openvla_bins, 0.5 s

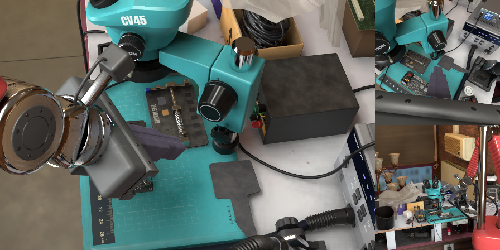R -20 28 716, 49 11 86, 54 74 -41, 0. Camera 733, 5 -56 -82

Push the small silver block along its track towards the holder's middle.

126 112 163 140 111 70 0
